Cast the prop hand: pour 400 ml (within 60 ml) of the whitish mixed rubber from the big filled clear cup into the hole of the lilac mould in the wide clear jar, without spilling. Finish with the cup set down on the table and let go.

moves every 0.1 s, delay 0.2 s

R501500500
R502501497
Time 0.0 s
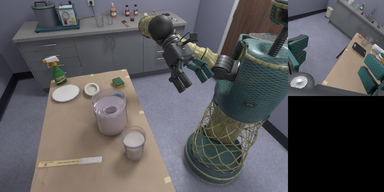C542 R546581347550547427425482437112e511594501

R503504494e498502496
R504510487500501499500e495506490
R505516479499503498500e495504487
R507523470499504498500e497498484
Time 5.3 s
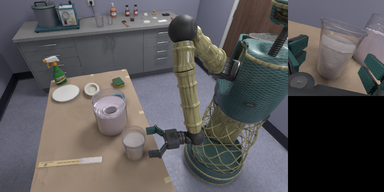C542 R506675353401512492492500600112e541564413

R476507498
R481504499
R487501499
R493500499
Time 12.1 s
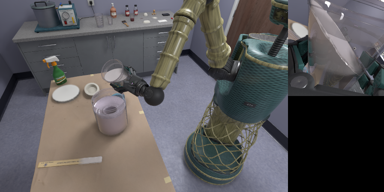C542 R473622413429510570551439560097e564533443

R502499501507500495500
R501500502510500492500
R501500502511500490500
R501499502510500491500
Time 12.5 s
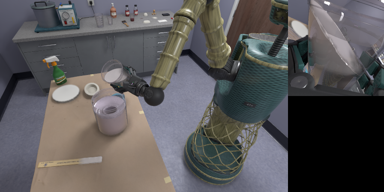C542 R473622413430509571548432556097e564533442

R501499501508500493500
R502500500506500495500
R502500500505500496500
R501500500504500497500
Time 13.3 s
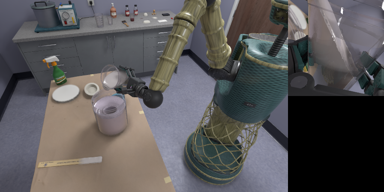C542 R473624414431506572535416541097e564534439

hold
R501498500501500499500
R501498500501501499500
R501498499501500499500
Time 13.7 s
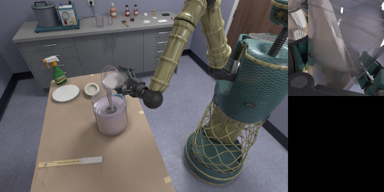C542 R473624414431506572533414539097e564534438

R501497499501500499500
R501497500501500499500
R501498500501500499500
R501498500502500499500
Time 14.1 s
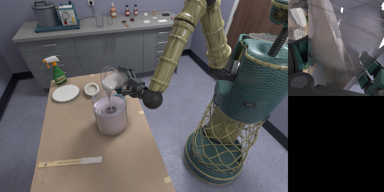C542 R473624413431506572531413537097e564534438

hold
R502498500501500499500
R502498500501500499500
R501498500501500499500
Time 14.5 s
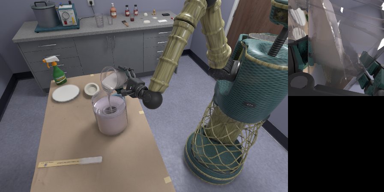C542 R473624413431506573530411535097e564534437

R501498499501500499500
R501498500501500499500
hold
R501497500501500500500
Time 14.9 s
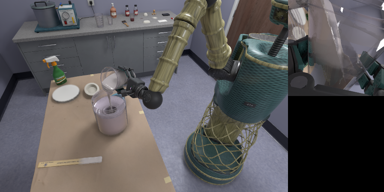C542 R473624413432506573528410534097e564534437

R501498499502500499500
hold
R501498500501500499500
R501498500501500499500
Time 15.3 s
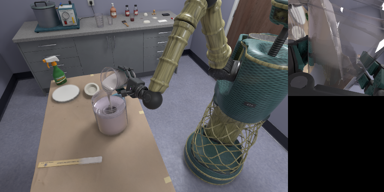C542 R473624413432505573527409532097e564534437

R501498500501500499500
hold
R501498500501500499500
R501498500
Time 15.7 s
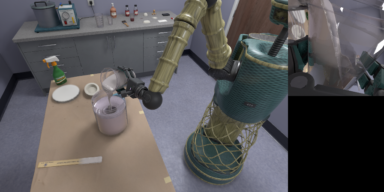C542 R473624413432505573526408530097e564534437

R501498500501500499500
hold
R501498499501500499500
R501498499502500499500
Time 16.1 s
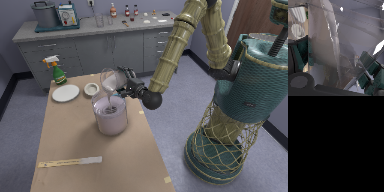C542 R473624413432505573524407529097e565534436

hold
R501498500501500500500
R501498500501500499500
R501498500501500499500
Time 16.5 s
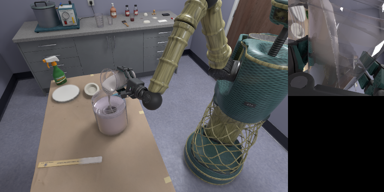C542 R473624413432504573523407527097e565535436

R501498500501500499500
R501499500501500499500
R501499500501500499500
R501498499501500499500
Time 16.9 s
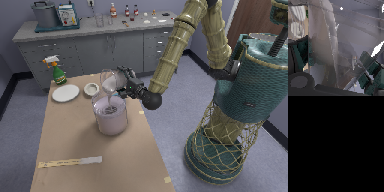C542 R473624413432504573522406526097e565535436

R501498499502500499500
hold
R500498500501500499500
R500498500
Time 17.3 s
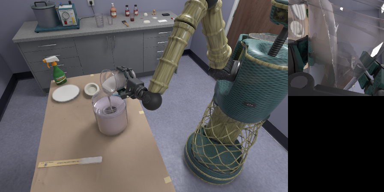C542 R473624413432504573520405524097e565535435

hold
hold
hold
R501499500501500500500
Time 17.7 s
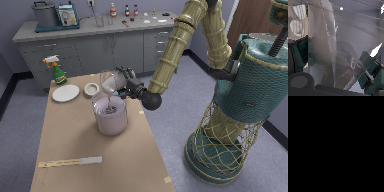C542 R472624413432504573519404523097e565535435

R501499499502500499500
R501498499502500498500
R501498499502500498500
R500498500503500498500
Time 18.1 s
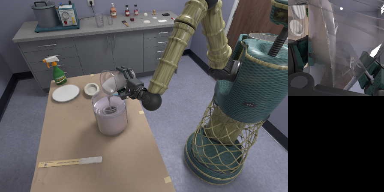C542 R472624413432503573518404521097e565535434

R500498499503500498500
R500499499502500498500
R501499499501500498500
R501498500502500499500
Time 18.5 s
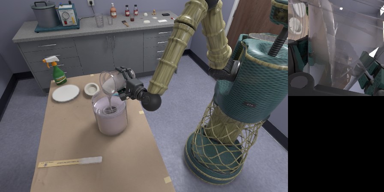C542 R472624412432503573515403517097e565535434

R501498500502500499500
hold
R500498499501500499500
R500498499501500499500
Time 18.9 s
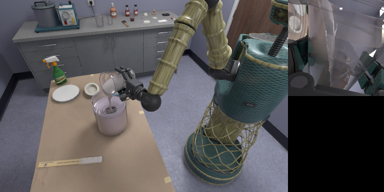C542 R472624412432502573513402515097e565535433

R501499499501500499500
R501499500501500499500
R501498500501500499500
R501498500501500499500
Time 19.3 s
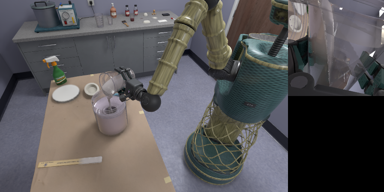C542 R472624412432502574511402513097e565536433

hold
R500499499501500500500
R500499499501500499500
R500499499501500499500
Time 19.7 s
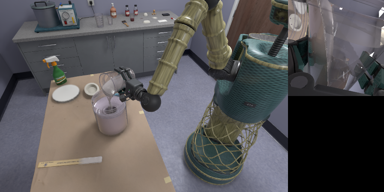C542 R472624412432502574510401512097e565536433

hold
R501498500501500500500
R501499500501500499500
R501499500501500499500
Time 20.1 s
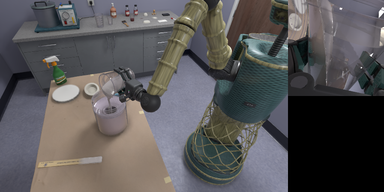C542 R472624411432502574509401510097e565536432

hold
R501499501498500502500
R502499502495500505500
R504498503491500508500
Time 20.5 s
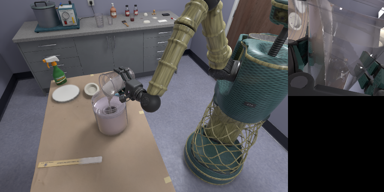C542 R472624411432502574508401509097e565536432

R504498503489500510500
R504498503488500510500
R503499503488500510500
R502499502488500510500
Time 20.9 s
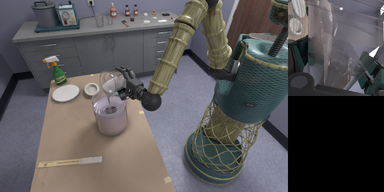C542 R472624413432503573518404521097e565535434

R502499501488500510500
R502499500488500510500
R501499500489500510500
R500499500491500509500e496500507
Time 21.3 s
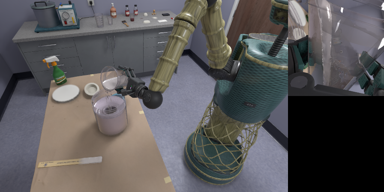C542 R473624413431506572532413538097e565534438

R500500500493500507500
R500500500496500503500
R501499500499500501500
hold
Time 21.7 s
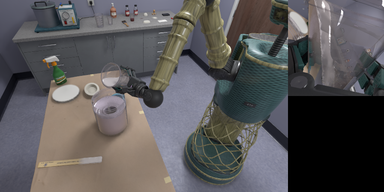C542 R473624413430508571543425550097e563534440

hold
hold
hold
hold
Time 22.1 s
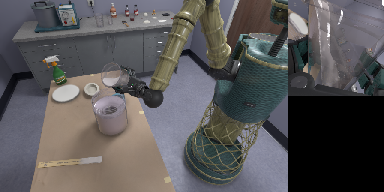C542 R473624413430508571543426551097e563534441

hold
hold
hold
hold
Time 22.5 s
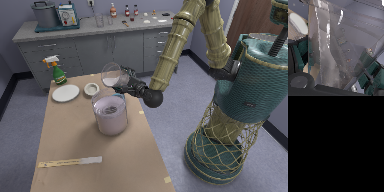C542 R473624413430508571543425551097e563534440

hold
hold
hold
hold
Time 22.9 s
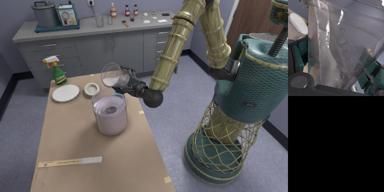C542 R473624413430508571543425551097e563534440

hold
hold
hold
hold
